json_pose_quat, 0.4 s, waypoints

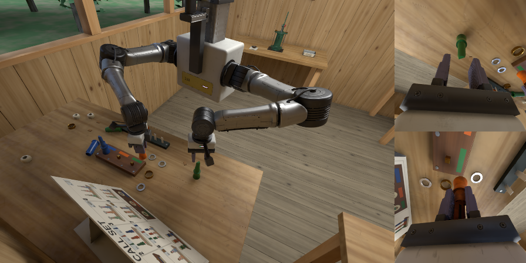R 539 72 116, 0 -1 -100, -81 -59 0, 20. L 435 295 142, 0 0 -100, 65 -76 0, 37. Base. Camera 827 548 692, -61 -43 -67, -62 78 6
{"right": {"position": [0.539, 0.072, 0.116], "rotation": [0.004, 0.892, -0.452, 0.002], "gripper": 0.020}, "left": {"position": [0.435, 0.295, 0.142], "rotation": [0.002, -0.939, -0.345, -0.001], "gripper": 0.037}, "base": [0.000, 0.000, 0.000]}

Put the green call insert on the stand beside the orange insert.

{"right": {"position": [0.581, 0.001, 0.124], "rotation": [0.000, 0.641, -0.768, 0.005], "gripper": 0.012}, "left": {"position": [0.433, 0.289, 0.125], "rotation": [0.001, -0.935, -0.354, 0.000]}}
